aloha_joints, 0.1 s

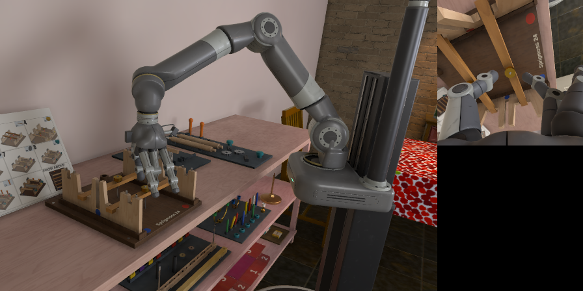R joints 6 36 35 91 -42 70 -114, 617 188 116, 0 0 -100, -64 77 0, 49, tips 0 -37 176, 30 124 157, 0 36 178, -30 123 158. Torso joints 720. Base. Camera 374 1137 543, 4 -95 -30, -99 -6 9
[0.111, 0.632, 0.611, 1.594, -0.742, 1.230, -1.988, 0.32, 0.000, -0.037, 0.176, 0.030, 0.124, 0.157, 0.000, 0.036, 0.178, -0.030, 0.123, 0.158, 0.720, 0.000, 0.000, 0.000]

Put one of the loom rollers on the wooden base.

[0.161, 0.562, 0.615, 1.595, -0.714, 1.295, -2.019, 0.33, 0.000, -0.038, 0.176, 0.030, 0.124, 0.157, 0.000, 0.036, 0.178, -0.030, 0.125, 0.157, 0.720, 0.000, 0.000, 0.000]
